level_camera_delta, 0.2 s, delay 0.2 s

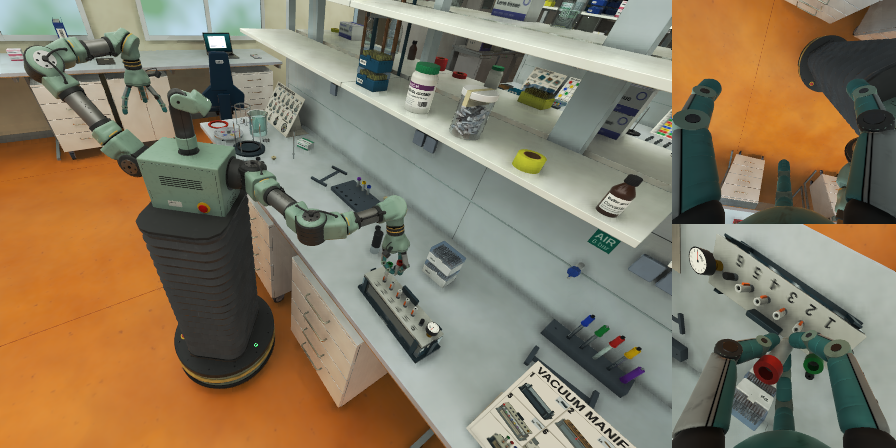R 306 801 723, 22 94 -28, -46 35 81, 14, tips 0 -14 145, 13 8 146, -13 8 146. L -754 537 1301, 0 100 0, 100 0 -8, 142, tips 0 82 147, 71 -41 147, -71 -41 147. Base. Camera 1903, 7 64 76, 99 -11 0

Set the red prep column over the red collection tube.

R501516500500500500486t500505498i488495494m513495493 L500500500 B500500500
